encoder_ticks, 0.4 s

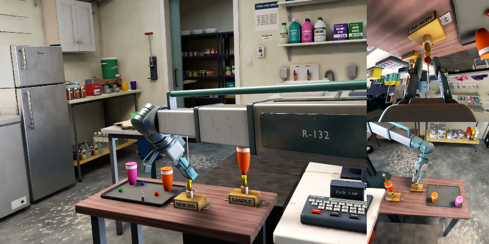R joints 27 86 145 145 -35 -89 95, 652 -449 888, -29 -50 -82, 86 -50 0, 26. Torso joints 636. Camera 169 520 1229, 45 -88 -16, -89 -45 -5
2351,3027,145,145,1648,1039,3133,26,636

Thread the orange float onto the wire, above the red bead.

2323,3039,159,159,1650,1013,3148,59,636
